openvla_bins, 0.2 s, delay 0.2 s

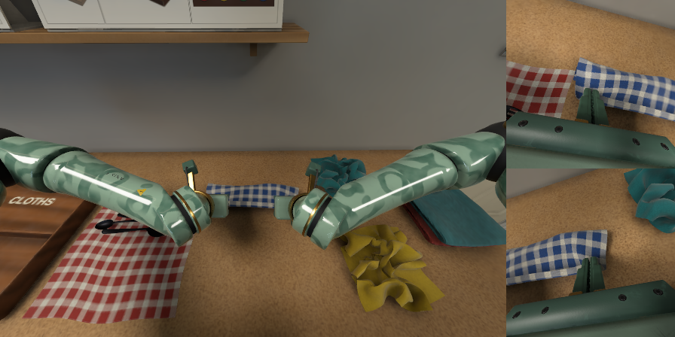R 102 94 474, -2 8 100, 100 1 2, 2. L -113 90 475, 0 8 100, 100 1 0, 2. Base. Head 0 46. Camera 1266, 0 -70 -72

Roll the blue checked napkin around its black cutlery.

128 128 128 128 130 128 8 128 128 128 128 128 128 8 128 128 128 128 128
